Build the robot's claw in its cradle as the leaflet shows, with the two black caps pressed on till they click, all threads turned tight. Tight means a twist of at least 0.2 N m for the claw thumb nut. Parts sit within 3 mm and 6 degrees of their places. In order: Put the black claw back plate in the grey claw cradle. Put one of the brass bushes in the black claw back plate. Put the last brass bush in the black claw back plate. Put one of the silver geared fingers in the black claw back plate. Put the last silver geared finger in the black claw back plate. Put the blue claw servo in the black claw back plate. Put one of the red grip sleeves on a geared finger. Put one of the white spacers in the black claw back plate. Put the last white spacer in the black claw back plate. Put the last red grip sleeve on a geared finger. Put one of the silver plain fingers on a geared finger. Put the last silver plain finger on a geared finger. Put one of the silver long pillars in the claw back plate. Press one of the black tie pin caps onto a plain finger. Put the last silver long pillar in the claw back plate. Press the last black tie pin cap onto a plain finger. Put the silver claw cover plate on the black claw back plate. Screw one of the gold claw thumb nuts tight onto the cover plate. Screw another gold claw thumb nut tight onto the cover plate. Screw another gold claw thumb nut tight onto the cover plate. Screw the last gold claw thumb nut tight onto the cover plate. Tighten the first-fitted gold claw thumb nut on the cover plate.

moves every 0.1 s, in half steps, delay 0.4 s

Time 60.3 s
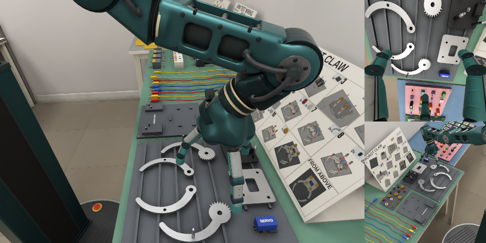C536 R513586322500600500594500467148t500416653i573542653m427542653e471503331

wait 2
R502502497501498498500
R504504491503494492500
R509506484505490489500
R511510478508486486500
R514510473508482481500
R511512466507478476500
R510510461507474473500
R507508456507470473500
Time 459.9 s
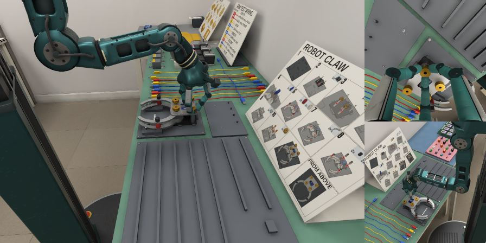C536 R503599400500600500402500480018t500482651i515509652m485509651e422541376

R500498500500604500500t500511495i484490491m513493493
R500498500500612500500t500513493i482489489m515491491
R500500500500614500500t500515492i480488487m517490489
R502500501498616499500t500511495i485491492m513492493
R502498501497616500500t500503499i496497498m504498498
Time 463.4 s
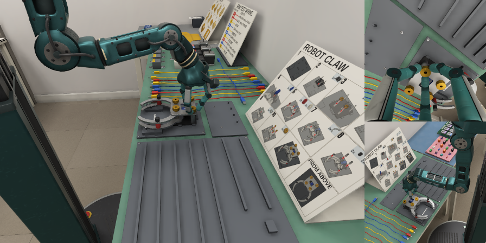C536 R503598400500600501401500488021t500481653i517510653m484509653e423541376

R500498500500536500500t500520489i476486483m524486483
R500498500500552500500i475486483m525486483
R500498500500562500500
R499498502499566502500t500521488m525485482
R499498502499566502500
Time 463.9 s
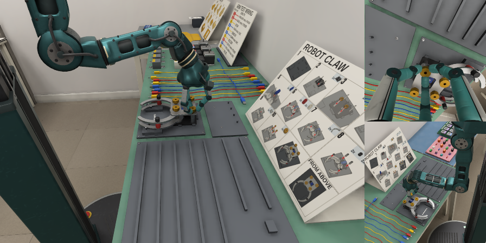C536 R503599400500600501400500510018t500483652i515509652m485509652e424541376

R499500502500564500500
R500498500500544500500
Ri474485482
R499498502499504502500
hold
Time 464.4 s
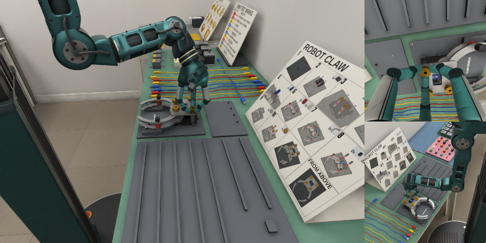C536 R503599400500600501421500562018t500483652i515509651m485509651e430541379

hold
Rt500518490i478487485m522487485
Rt500508496i490494495m510494495
Rt500499500i500500501m500500501
Rt500499500i501500500m499501500
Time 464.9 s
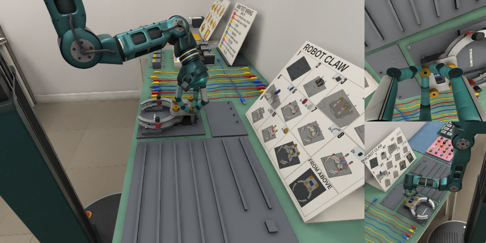C536 R503599400500600500431500572018t500483652i515509651m485509651e433541380

R500500500t500499500i501501500m499501500
Rt500499499i501501499m498501499
Rt500497499i502501499m497502499
Ri503501499
Rt500498500i502501500
Rt500499501m499501501
Rt500499501m499501501
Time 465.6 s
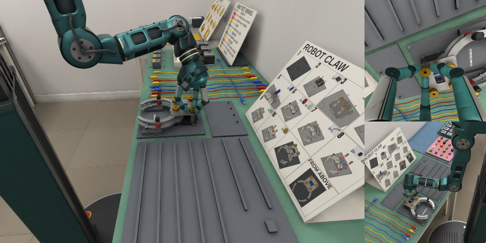C536 R503599400500600500431500572023t500480652i518510652m483510652e433541380

Rt500499501i501501501
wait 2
R500500500500464500500m499500500
R500500500500428500500
R498500499501412498500
R498498499501412498500
R500498500501414498500
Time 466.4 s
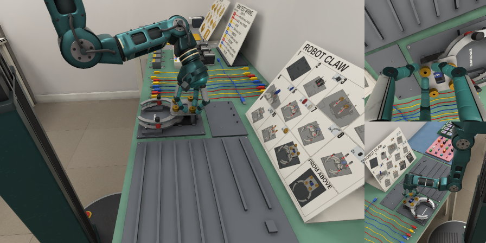C536 R503599400500600500431500572031t500476653i521512652m480512652e433541380

R503500500501418498500t500503500i497499500m502499500
R503500500501448498500t500505500i496497500m504498500
R501500498500480497500t500505500
R498500499t500505500i495497500m504498500
Ri499500500m504498500
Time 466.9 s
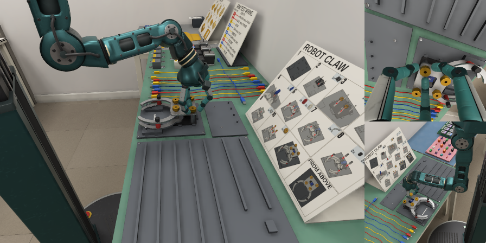C536 R502598400499600500400499508032t500476653i521512653m479512652e424541376

R500500500t500502499i497498499m502499499 B500500500
Rt500504498i495497497m503498498
hold
Rt500503498
hold
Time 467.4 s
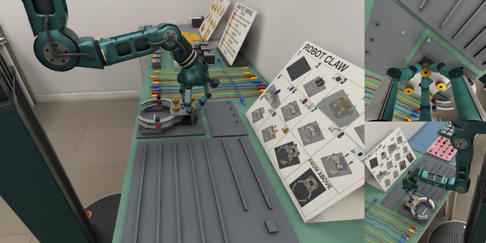C536 R503598400501600500401501484022t500482653i518510653m483510653e422541376

Rt500502499i498499499m502499499
Rt500500501i499500500m501500500
Rt500499500i501500500m499500500
Rt500498500i501501500m498501500
Rt500498500i502501500m498501500
Rt500497500i503501500m497502500
Rt500496500i503502500
Ri502501500
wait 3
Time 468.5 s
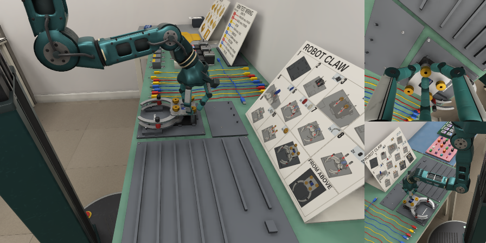C536 R503599400501600500401501484028t500479653i520511653m480511652e422541376

hold
Rt500506500i495497500m504498500
R500500500499500502500
Rt500506500i495497500m504498500
R500500500500502500500t500504500i496498500m504498500
R498500499500524500500t500504498i495497497m504498498
R497500500500546500500t500511495i486492492m513493493
R499500502500558500500t500514492i482490489m516491490
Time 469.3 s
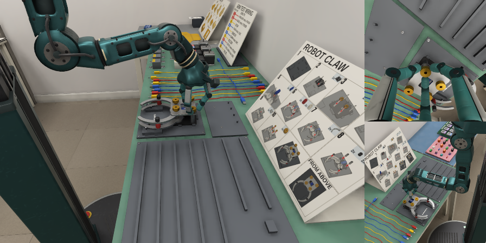C536 R503598400500600500401500484024t500481653i518510653m482510652e423541376

R499500502500560500500t500514493
R500498500500560500500t500516491i480489488m518490490
R500498500500560500500t500520489i475486484m522487486
R499498502500560500500t500522488i473484482m525486484
R499498502500562500500i473484481m525485483
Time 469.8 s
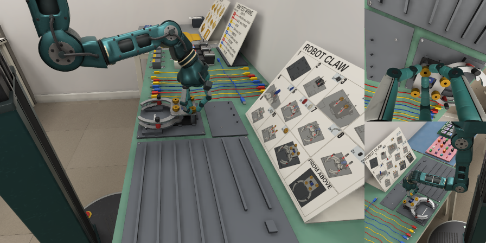C536 R503599400500600500401500516019t500483652i516509652m484509651e424541376

R500498503500562500500
R500498503499562502500i474484482
R500498503500562503500
R500498503502558501500
R499498502500538500500m524486484
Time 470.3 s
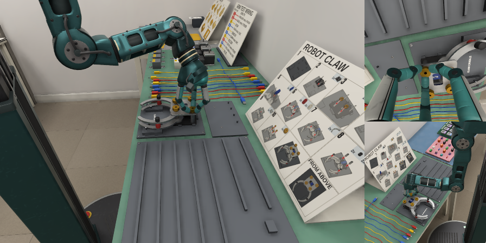C536 R503599400500600500424500565018t500483652i515509652m485509651e430541379

hold
hold
Rt500520489i475485483
Rt500516492i480488488m519489489
Rt500505498i493496497m507496497
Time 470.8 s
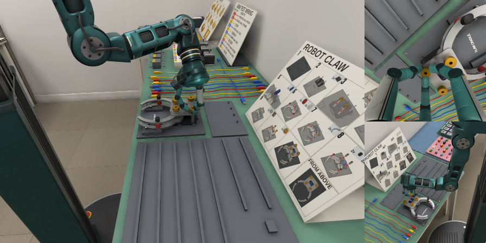C536 R502599400500600500458500591018t500484652i515509652m484509651e438541383

Rt500499500i501500500m499500500
R500500503t500499500
Rt500499500i501501500m499501500
Rt500499499i501501499m498501499
Rt500497499i503502500m497502500
Rm498501500
Ri502501500
Rt500498500i501501500
Rm499501501
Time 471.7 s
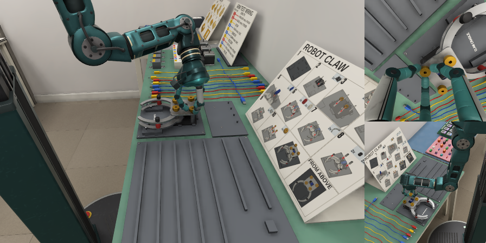C536 R502599400500600500459500591024t500480653i518510652m482510651e438541383

Rt500499501
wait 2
Ri501500500
R500500500500494500500t500499500
R500500500500464500500
R500500500500430500500
R498500499500414500500
R498498499500412500500
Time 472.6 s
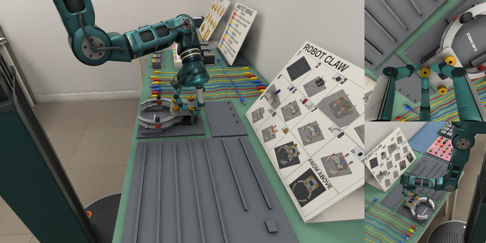C536 R502599400500600500459500591031t500476653i520512652m479512652e438541383

R500500500501412498500
R500500500503410500500
R500500500501410498500
R501498498501418498500t500503500i498499500m502499500
R501500498501448498500t500506500i496498500m504498500
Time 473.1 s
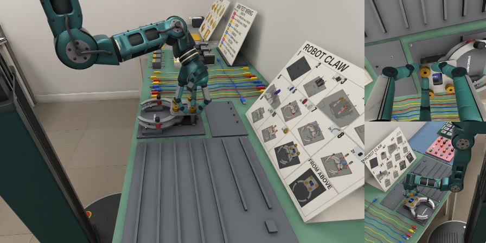C536 R502599400499600500416500554032t500475653i521512652m479512652e430541379

R500500497500478500500
Rt500506500i496498500m504498500
R500500500500504500500i496498500m504498500
R500500500500524500500t500505497i494497497m506497497
R498500499500546500500t500513493i484491491m517490490
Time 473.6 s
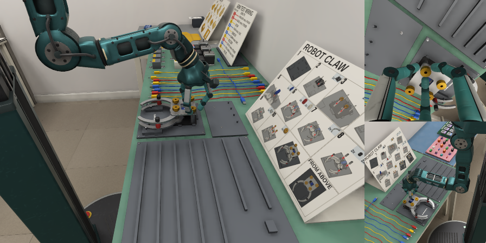C536 R503598400500600500401500486028t500478653i519511652m481511652e423541376

R498502499500556500500t500519489i477487485m523487484
R500500500500558500500m523487485
R500498500500558500500t500521488i475486483m525485483
R500498500500558500500t500522488m526485482
R500498500500560500500i475485482
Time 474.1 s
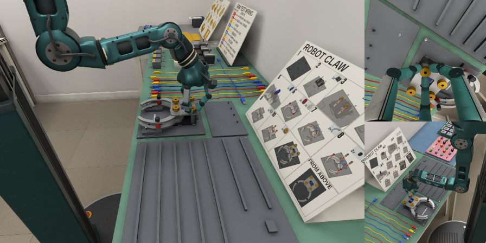C536 R503599400500600500400500500020t500482652i516509652m484509652e423541376

R500498500499560502500
R499500502499560502500t500521488
R499500502500560500500
R499498502500558500500
R499498502499554502500
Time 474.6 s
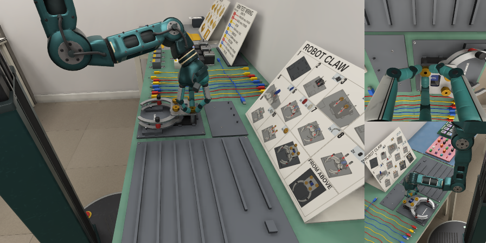C536 R503599400500600501413500550018t500483652i516509651m485509651e428541378

R500500500499536502500
hold
R498498503500504500500
hold
hold
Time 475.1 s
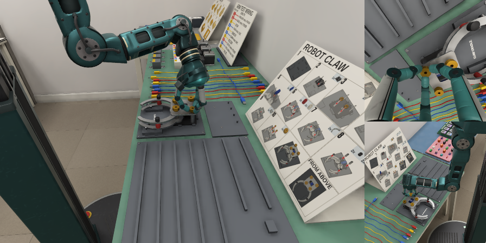C536 R503599400500600500449500586018t500484651i516509651m484509651e436541382

R499500502500500500500
hold
Rt500518490i473486482m528485481
hold
Rt500516492i477488486m525487485
Rt500507497i490495495m511494495
Rt500499500i501500500m501500500
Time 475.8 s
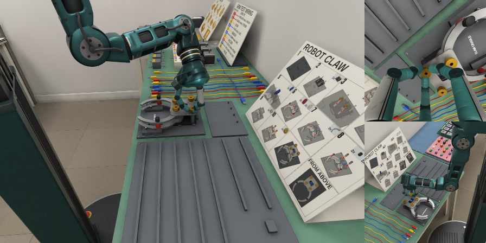C536 R503599399500600499455501589018t500485651i515509651m483510652e437541383

R500500503m499500500
Rt500499500i501501500m499501500
Rt500499499i501501499m498501499
Rt500498499i502501499
hold
Ri501501500
Rt500498501m499500501
Rt500497501i501501501
Rt500497501
Rt500497501m499500500
Ri501501501
hold
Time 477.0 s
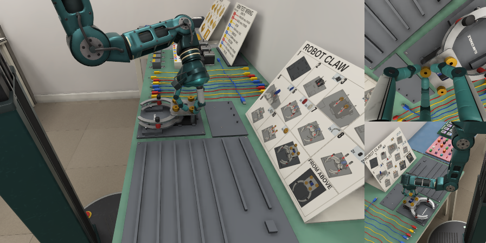C536 R503599400500600500455500589028t500479651i519511651m480512652e437541383

R500500500500486500500
R499500502502454501500
R499500502502428501500
R500500500500416500500
R500498500501414498500
R500498500501412498500
R500500500501412498500
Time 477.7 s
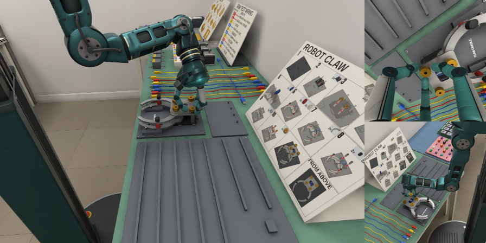C536 R503599400500600500443500582032t500476652i521512652m479512652e435541382

R498500499500414500500
R500500497501428498500t500504500i496498500m503498500
R501500498501458498500t500505500m504498500
R500500500t500505500i496498500
Rt500505500i496498500m504498500
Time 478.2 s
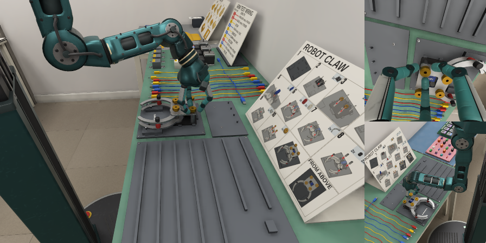C536 R503598400499600500402499517032t500476652i521512652m479512652e425541377

R500500500500508500500t500501500i496498500m504498500
R500500500500528500500t500505497i493496496m507496497
R499502502500546500500t500513493i484491490m515491491
R500502500500554500500t500518491i478487486m521488487
R500500500500556500500t500519490i476486484m522487485
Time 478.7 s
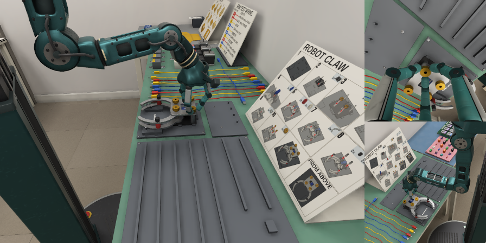C536 R503598400500600501401500483023t500481653i517510653m483510652e423541376

R500498500500556500500t500519490m523487485
R500498503500554500500t500520489i476486484m523486484
R499498502499554502500t500521488i474485482m525485482
R500498500499554502500
R500500500500556500500t500522488
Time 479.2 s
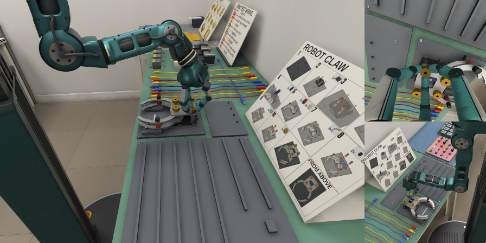C536 R502599400500600501402500521018t500483652i515509651m485509651e425541377

R502500501500548500500
R499498502500528500500
hold
hold
Rt500518490i477486485m521487486
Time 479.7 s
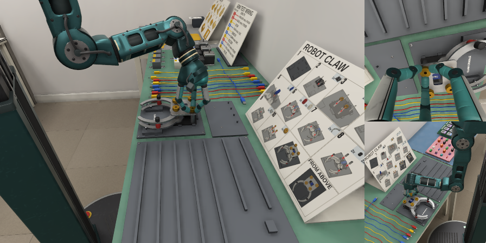C536 R503599400500600501424500564018t500483651i515509651m485509651e431541379

Rt500508496i490494495m510494495
Rt500499500i500500501m500500501
Rt500499500i501501500m499501500
R500500500t500499500i501501500m499501500
Rt500499499i501501499m498501499
Rt500498499i502501499m498501499
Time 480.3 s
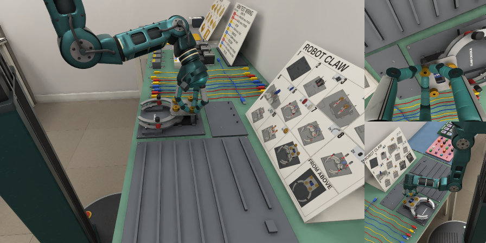C536 R502599400500600500432500573019t500482652i516509652m485509651e433541380

hold
R500500500
Rt500498501i502501501m498501501
hold
Rt500498501m498501501
Ri501501500
Rt500501500i499500500m500500501
Rt500504500i496498500m503498501
R501500498499498502500
Rt500504500i496498500m504497500
R500500500500502500500t500504500i496498500m504498500
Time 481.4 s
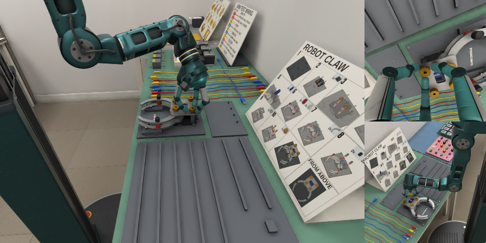C536 R503598400500600501432500573030t500476652i520512652m480512652e433541380

R500500500500520500500t500504498i494497497m507496497
R500500500500542500500t500510495i486492492m514492492
R500502500500556500500t500514492i481489488m520489487
R500500500500560500500t500514492i481489488m520488487
R500500500499560502500t500517491i478487486m523487485
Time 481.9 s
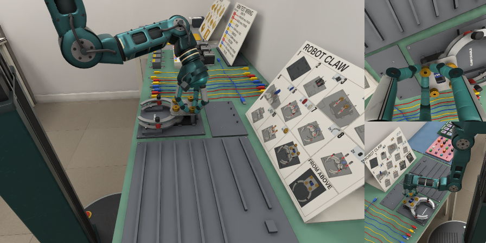C536 R503598400500600500433500574022t500481653i517510653m483510653e433541381

R500498500499560502500t500519490i475486483m525485483
R500498500500542500500t500520489i474485482m526485482
hold
hold
hold
